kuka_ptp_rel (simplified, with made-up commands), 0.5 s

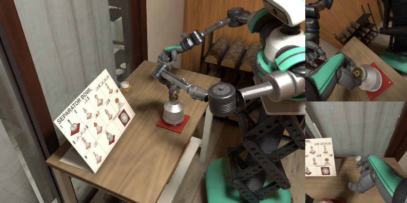R joints 49 70 -58 124 31 -56 113, 518 -202 1035, 37 52 -77, 82 -58 0, 34, tips 16 13 124, 16 80 126, 6 43 74, -10 40 66, -21 39 59. L joints 82 19 -90 71 117 -73 -77, 461 -26 971, 0 1 -100, 52 85 1, 20, tips 14 -23 124, 14 -70 125, 7 -45 62, -10 -43 56, -22 -42 51. Torso joints 337. Base. Camera 493 1097 1846, 5 -78 -63, -100 -6 -2

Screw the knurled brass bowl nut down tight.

R: PTP_REL {A1 -0.07, A2 -0.02, A3 -0.04, A4 0.12, A5 -0.19, A6 -0.07, A7 0.13}
R: GRIP(33.8)
L: PTP_REL {A1 1.50, A2 -19.95, A3 -1.93, A4 -27.55, A5 -3.20, A6 -28.05, A7 -43.11}
L: GRIP(5.2)
